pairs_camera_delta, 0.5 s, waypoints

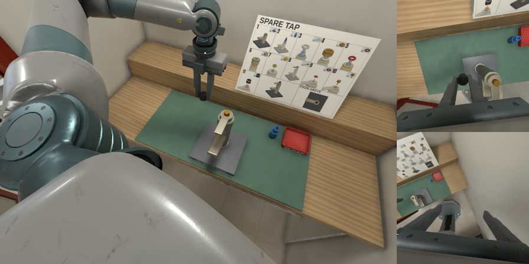R 416 -111 3, 12 61 78, 54 62 -57, 128. L 19 -135 665, 0 57 82, 91 34 -24, 31. Base. Head 44 56. Camera 717, 0 -56 -83

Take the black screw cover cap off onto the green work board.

R: position x=+1 y=+1 z=+0 | L: position x=-107 y=+8 z=+178 rotation rx=+0.4 ry=-0.2 rz=+0.1 grip=-8 | base forward=+0 left=+0 turn_left=+0.0 | head pan=-0.1 tilt=+0.0
